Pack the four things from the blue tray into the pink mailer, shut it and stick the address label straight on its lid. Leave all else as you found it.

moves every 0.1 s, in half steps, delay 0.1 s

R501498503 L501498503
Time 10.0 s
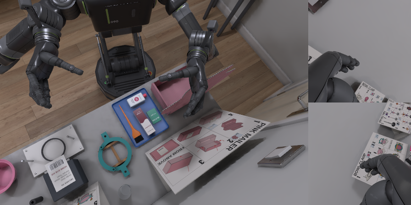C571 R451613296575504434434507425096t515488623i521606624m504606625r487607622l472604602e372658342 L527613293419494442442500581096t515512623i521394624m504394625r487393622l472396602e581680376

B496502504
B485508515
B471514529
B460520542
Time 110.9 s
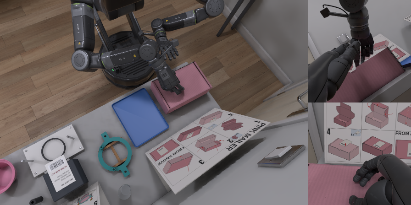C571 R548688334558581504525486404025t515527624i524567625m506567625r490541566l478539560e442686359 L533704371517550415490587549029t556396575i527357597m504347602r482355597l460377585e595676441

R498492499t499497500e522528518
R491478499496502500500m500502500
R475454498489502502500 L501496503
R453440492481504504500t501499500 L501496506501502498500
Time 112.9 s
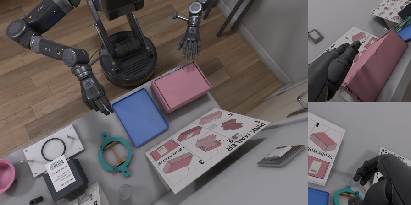C571 R470672298544575450521437425030t515524624i524569625m506569625r490541566l478539560e377670379 L562695379499578437524561575029t556396575i527357597m504347602r482355597l460377585e615644484

R408510432478504505500 L554486482520518494500
R409510435478502505500 L550486482520520494500
R409510435478504505500 L543484477519518493500
R410510433478504505500 L538488474519518493500
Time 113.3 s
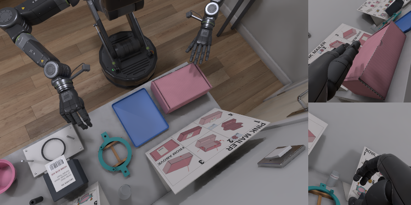C571 R451674284540568438523427435030t515524624i524569625m506569625r490541566l478539560e371663385 L572692375495585448536550579029t556396575i527357597m504347602r482355597l460377585e613632484

R408512432478504505500 L534490469519518493500
R409512435478504505500 L530494467519518493500
R417516440481504504500 L526494467519516493500e478472441
R429522448482504503500 L522494465518516495500
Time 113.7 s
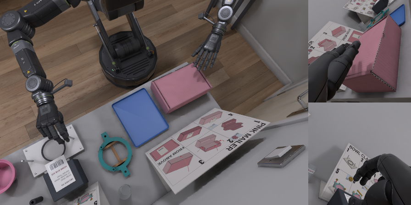C571 R432677270536559428525419446030t515524625i524569625m506569625r490541566l478539560e372670386 L579691369494592461549537579029t556396575i527357597m504347602r482355597l460377585e608622475

R448536462485504502500 L522494465518516495500
R465550473489504502500 L520496468518516495500e483502442
R475554479492502502500 L517496473515514495500e488512452
R479550484492502502500 L514496478512512496500e490514460
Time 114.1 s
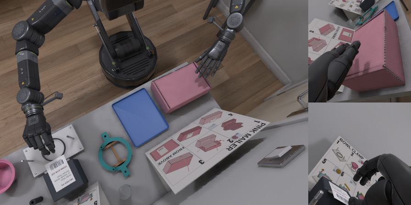C571 R420685261533552421525415454030t515524625i524569625m506569625r490541566l478539560e378681384 L584690362494596474560525576029t556396575i527357597m504347602r482355597l460377585e604620463

R485540490 L511496483509508496500
R490520496 L506494490505506496500
R496508500497500501500 L502498497
R499500502 L502498501500500500500
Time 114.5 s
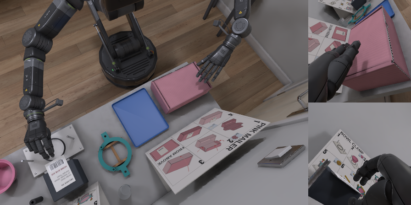C571 R416693258532550419526413457030t515524624i524569625m506569625r490541566l478539560e383688383 L586690358495598481565517574029t556396575i527357597m504347602r482355597l460377585e601622456

hold
L501498503
hold
hold
hold
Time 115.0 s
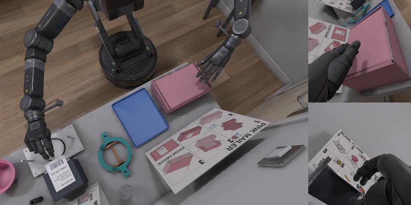C571 R416694258532549419526413458030t515524624i524569625m506569625r490541566l478539560e384689383 L586690358495598481565517574029t556396575i527357597m504347602r482355597l460377585e601622456

R502494504
hold
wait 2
R506496499t500505500i500496500m500496500
R510496492i500495500
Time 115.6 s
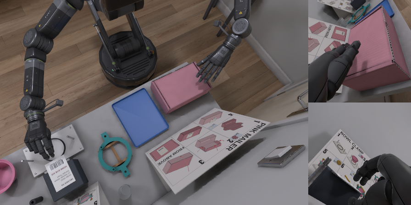C571 R416693258532549419526413458029t515524625i524569625m506569625r490541566l478539560e383689383 L586690358495598481565517574029t556396575i527357597m504347602r482355597l460377585e601622456

R515496484502500501500t500505500i500495500m500495500
R517498477t500505500i500495500m500495500
R516496479t500504500i500495500m500495500
R515496484t500505500i500495500m500495500
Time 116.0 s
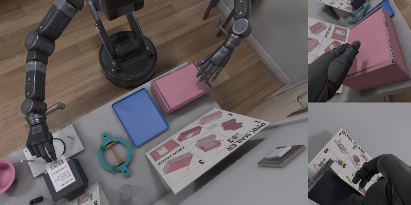C571 R419694253532550419526414457016t515531625i524562625m506563625r490541566l478539560e386688379 L586690358495598481565517574029t556396575i527357597m504347602r482355597l460377585e601622456

R510494488t500505500i500495500m500495500
R507496493t500505500i500495500m500495500
Rt500505500i500495500m500495500
Rt500505500i499494500m500495500
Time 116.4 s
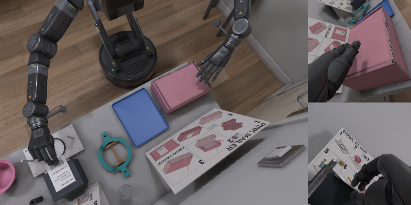C571 R421694251532550419526414457004t515537625i524556626m506557625r490541566l478539560e390687376 L586690358495598481565517574029t556396575i527357597m504347602r482355597l460377585e601622456

Rt500505500i499499500m500495500
Rt500504499i499497499m500499500
Rt501511496i499494498m500497498r500500498l501500498
Rt501517493i498491496m499494496r500500497
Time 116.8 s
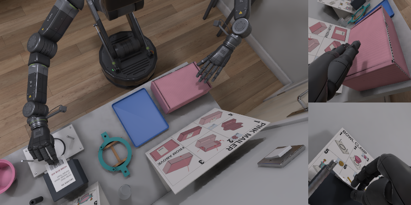C571 R421693251531550419526414457001t515538625i524555626m506554626r490541566l478539560e390687376 L586690358495598481565517574029t556396575i527357597m504347602r482355597l460377585e601622456

Rt501517493i498490496m499492495l501500497
Rr500500497l501500497
Rt502514494r500500497
Rr500500497l501500498
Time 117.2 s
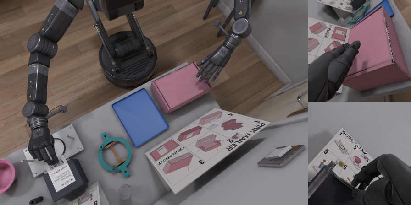C571 R421693251532549419526413457000t515541624i524554626m506554625r490540563l479539556e390687376 L586690358495598481565517574029t556396575i527357597m504347602r482355597l460377585e601622456

Rr500500497l500500498
R501498503l500500498
R501492503r500501497l500500498
R501484503
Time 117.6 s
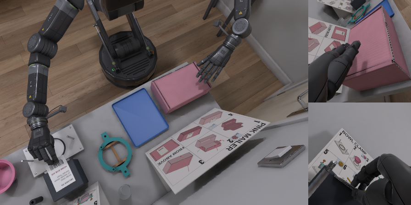C571 R421693251532549419526413457000t515541624i524554626m506554625r490540559l479539554e390687376 L586690358495598481565517574029t556396575i527357597m504347602r482355597l460377585e601622456

R501472503
R500458504t501513495r500501498l500501499
R498446506
R500438507
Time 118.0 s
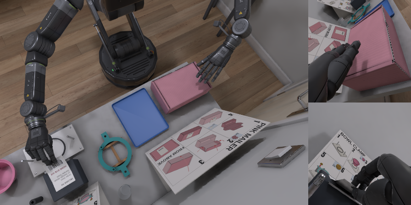C571 R421687250531550419526414457000t515542623i524553625m506553624r490541557l479540552e388685375 L586690357495598481565517574029t556396575i527357597m504347602r482355597l460377585e601622456

R504432505r499501499l500501499
R515434510
R534444521
R558458539
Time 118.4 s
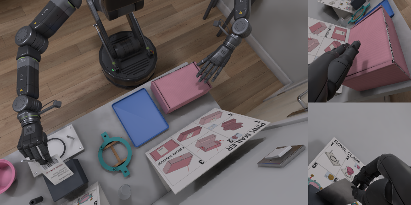C571 R423675252531550419526414457000t515542623i524553625m506553624r490542556l478541551e384677375 L586690358495598481565517574029t556396575i527357597m504347602r482355597l460377585e601622456

R580470553497500501500
R595480560
R600486563
R600488566499500502500e506518502
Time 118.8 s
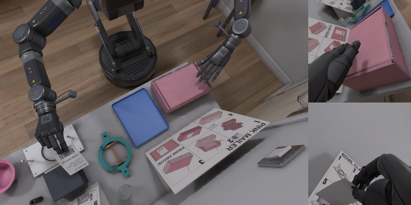C571 R439670261531549419526413458000t515542623i524553625m506553624r490542556l478541551e381677378 L586690358495598481565517574029t556396575i527357597m504347602r482355597l460377585e601622456

R599492568e511518498
R598494567497500501500e519522493
R596496568
R596498568
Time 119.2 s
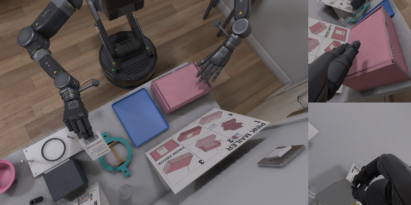C571 R460669274530548418527413459000t515542623i524553625m506553624r490542556l478541551e383681378 L586690358495598481565517574029t556396575i527357597m504347602r482355597l460377585e601622456

R598498569499498502500
R598496569
R598496569499500502500e559538481
R595496570497500501500e566538482
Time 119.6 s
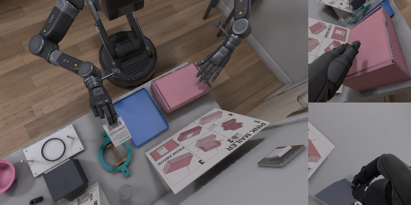C571 R480669287530548418528413459000t515542623i524553625m506553624r490542556l478541551e391689375 L586690358495598481565517574029t556396575i527357597m504347602r482355597l460377585e601622456

R594498572e570538483
R592500575
R589498576499500502500
R590496578
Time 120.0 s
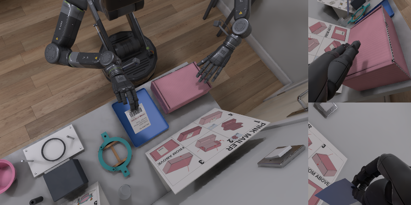C571 R500669302530548417528413460000t515542623i524553625m506553624r490542556l478541551e405697372 L586690358495598481565517574029t556396575i527357597m504347602r482355597l460377585e601622456

R587496579e590532496
R587496579497498501500e593528500
R588498577e597526504
R590500578e601524512
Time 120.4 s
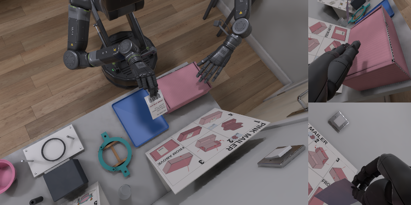C571 R518669317530547417529412461000t515542623i524553625m506553624r490542556l478541551e424704370 L586690358495598481565517574029t556396575i527357597m504347602r482355597l460377585e601622456

R588498577499500502500t501512496r500501500l500501500e603518518
R584496577e600514521
R580498572e594510524
R567498562e578504523
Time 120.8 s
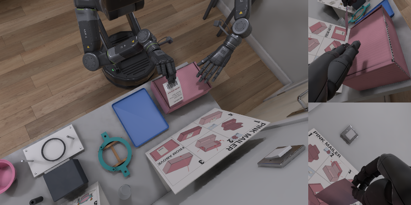C571 R536669332530547417530413462000t515542624i524553625m506553624r490543556l478542551e444708373 L586690358495598481565517574029t556396575i527357597m504347602r482355597l460377585e601622456

R549498545e556500516
R528498527
R510498511
hold
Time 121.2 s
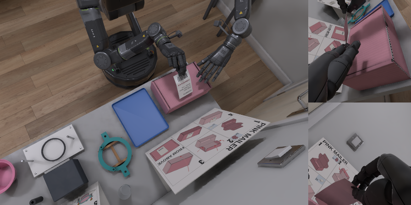C571 R546669340529547417530413462000t515542624i524553625m506553624r490543556l478542551e457709377 L586690358495598481565518574029t556396575i527357597m504347602r482355597l460377585e601622456

hold
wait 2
R496500500
R494500498
hold
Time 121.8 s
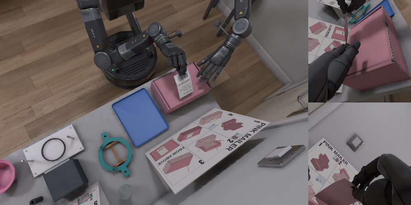C571 R546669340530547417530413462000t515542624i524553625m506553624r490543556l478542551e457709377 L586690358495598481565518574029t556396575i527357597m504347602r482355597l460377585e601622456

Ri497491496
hold
hold
R497502501498502499500
R499506502499504497500
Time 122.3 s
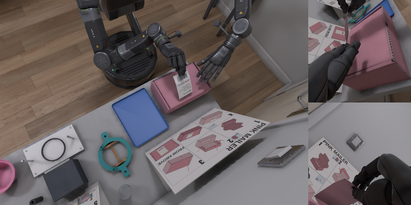C571 R546669340530547417530412462000t515542624i523552625m506553624r490543556l478542551e457709377 L586690358495598481565518574029t556396575i527357597m504347602r482355597l460377585e601622456

R499512502502506494500
R498516503503508495500
R495520504502506497500
R494520506
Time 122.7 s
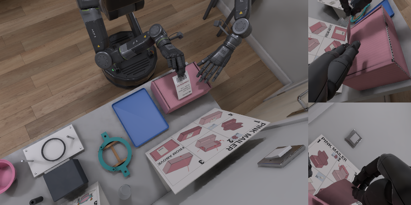C571 R546672340527547416525412460000t515542624i523552625m506553624r490543556l478542551e458711379 L586690358495598481565518574029t556396575i527357597m504347602r482355597l460377585e601622456

R491524511503500499500 L492498497e502508497
R489528514504500500500 L485500493e501510491
R488528516505500503500 L471502482e499516483
R489528514508500505500 L456504472e494518475
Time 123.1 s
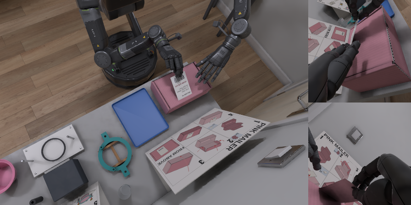C571 R544678342527548417525413458000t515542624i523552625m506553624r490543556l478542551e456713382 L585690357495598481565517574029t556396575i527357597m504347602r482355597l460377585e601622455

R491524511510500506500 L448508467e488514466
R493520507510500506500 L447512469e485510464
R496512507510500506500 L455514474
R496510507511500505500 L464520482
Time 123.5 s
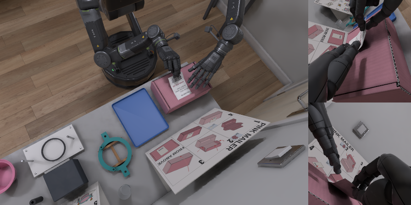C571 R543683344525555420529417452000t515542624i523552625m506553624r490543556l478542551e455715383 L575693350495598481565517574029t556396575i527357597m504347602r482355597l460377585e599625449

R498508503511500505500 L478526491
R499504502507500504500 L487528494
L494526498
L496524500
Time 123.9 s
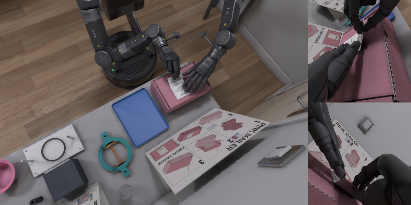C571 R543685345523560424531421447000t515542624i523552625m506553624r490543556l478542551e456715384 L571699348495598481565517574029t556396575i527357597m504347602r482355597l460377585e598627446

Rt500511496 L499520502
L499518502
R497498501 L497516501i500501501
L497512501504502498500
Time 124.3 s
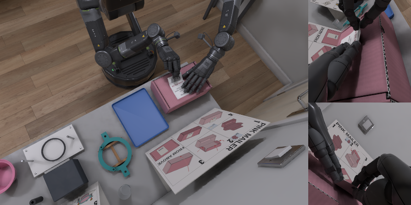C571 R543685345523560424532421447000t515542624i523552625m506553624r490543556l478542551e456715384 L571701348494598479565520573032t556396575i527354594m505344598r482354597l460377585e599630445

Li500503503
Li500504505m500504505
Lr501501501
Rt498492501i500503501m501504500 Lm500505506
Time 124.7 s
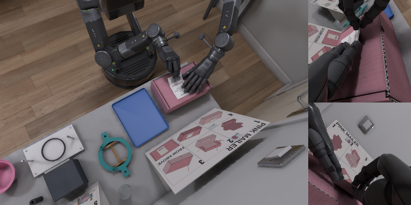C571 R543685345523560424532421447000t515542624i523552625m506553624r490543556l478542551e456715384 L571701348493597479565521573032t556396575i527354594m504344598r482354597l460377585e599631445

Li499505506m500505507r501502501
Ri499504501 Lm500506507
Rt498493500i500504500m500504499 Li499505506m500506508r500501502
Rt499497500m500504500 Li500506506m500507508r500500501
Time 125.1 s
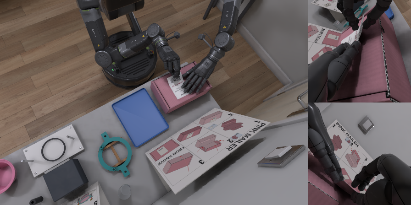C571 R543685345523560424532421447006t514534625i522556626m507556624r490543556l478542551e456715384 L571701348493597478565521573032t556396575i527355595m504344599r483356597l460377585e599632445

Rt499500499i501503500 Li500506506m500507508r500501501
Rt500506499i501503500m500505500 Li500506506m500510510r500501501
Rt500507500i501503500m500504500 Lm500506506r500500499
Rt499504501i501503500m500505500 Li500505506m500510509r500499499
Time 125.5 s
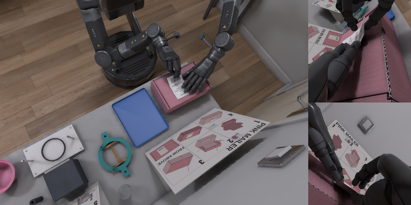C571 R543685345523560424531421447010t515535624i523559626m506562624r490543556l478542551e456715384 L570701347493597478565522573029t556396575i527357597m504347603r483356598l460377585e599632446

Rt499503501i501503500m500504501 Lm500505504
Rt499502500i500503500 Li500504505m500505504
Ri500503500 Li500503503m500505503
Rt498496500i500503500
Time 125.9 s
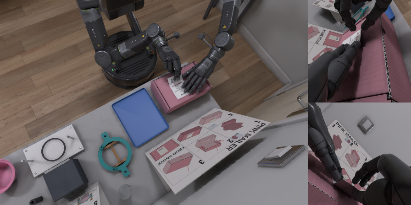C571 R543685345523560424531421447010t515539625i524563625m506566624r490543556l478542551e456715384 L570701347493597477565522572029t556396575i527357598m504347603r483355597l460377585e599632446

Rt497494500i501503500 Lm500505503
R495496504500498500500t497494500
R493494507500494500500t496494500 Lm500503502
R487492513500488500500 Lm500502502
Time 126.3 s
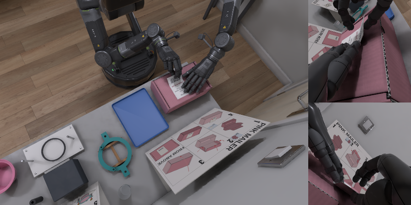C571 R543685345523561424532421447018t514533625i525566626m506566624r490543556l478542551e456715384 L571701348493597478565521573031t556396575i527356596m504346599r483355597l460377585e599632445

R483490520501484498500t497500499 Lm500507508
R479488525501482498500t498506498 Li498506507
R476486527500480500500t498511497e459498486
R467482519500478500500t499515496e446492477 Li496506507m497507509
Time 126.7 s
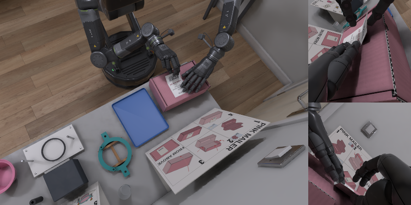C571 R540684349532561427537422451019t513532625i525566626m506566624r490543556l478542551e450716383 L570701348493597478566521572031t556396575i529356596m507346599r483355597l460377585e599632446

R457478504503476499500t499514496e433486472
R444474481507476497500t500505499i499501500m500501500e413476466 Li496507507m496508509
R433470460507476497500t501496502i498501500m499502501e393462460
R427468451507476497500t500492503i498502500m498502501e375446461 Lm496508509
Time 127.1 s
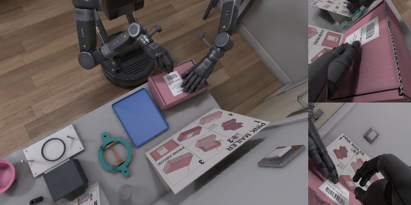C571 R531680348544562435544422455007t512545622i524567626m506567624r490543556l478542551e437713378 L570701348493597478566521572030t556396575i527356597m506346600r483355597l460377585e599632445

R425468450509474496500i498501500 Lm496508509
R423470449509472496500t500496501i498501500 Lm496509509
R426472448509472496500
R440478457508476495500 Li497506507
